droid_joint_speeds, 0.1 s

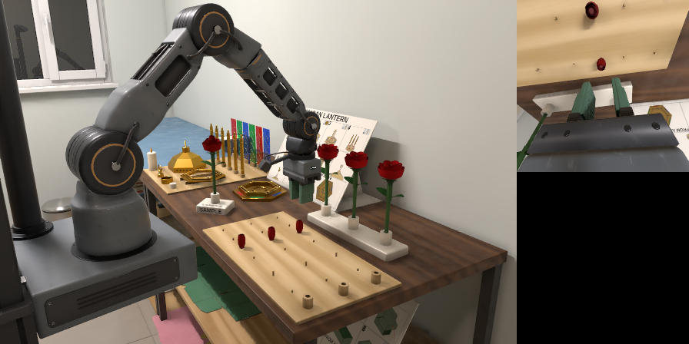R joints 2 38 98 0 44 6, 542 -14 110, 1 0 -100, 13 99 0, 30. Torso joints 586. Base. Camera -167 -760 476, 58 76 -28, 79 -61 -2

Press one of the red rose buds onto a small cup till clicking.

[0.01, 0.20, 0.08, 0.00, -0.28, 0.00, 0.69, 0.001, 0.000, 0.000, 0.00]
